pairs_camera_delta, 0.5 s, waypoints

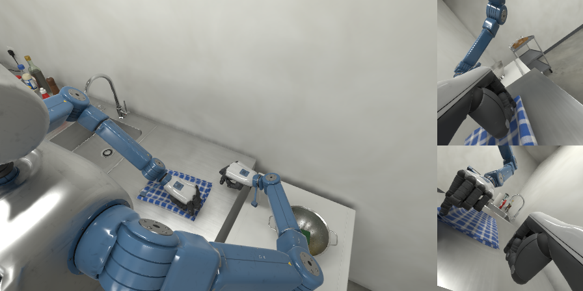R 22 188 1257, -48 37 80, -70 -71 -10, 0, tips 30 62 114, 25 68 177, 9 62 106, -14 57 94, -31 55 85. L -129 320 1164, 27 77 57, -85 -8 52, 0, tips 30 -63 114, 24 -68 177, 9 -62 105, -15 -58 94, -31 -55 85. Camera 1149, 3 -69 -72

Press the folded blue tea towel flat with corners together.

R: position x=+0 y=+0 z=+0 rotation rx=+0.0 ry=+0.0 rz=+0.0 thumb thumb_x=+0 thumb_y=+1 thumb_z=+0 index index_x=+0 index_y=+0 index_z=+0 middle middle_x=+0 middle_y=+0 middle_z=+1 ring ring_x=+0 ring_y=+0 ring_z=+0 little little_x=+0 little_y=+0 little_z=+0 | L: position x=+7 y=-5 z=+3 grip=+1 thumb thumb_x=+0 thumb_y=+0 thumb_z=+0 index index_x=+0 index_y=+0 index_z=+0 middle middle_x=+0 middle_y=+0 middle_z=+0 ring ring_x=+0 ring_y=+0 ring_z=+0 little little_x=+0 little_y=+0 little_z=+0
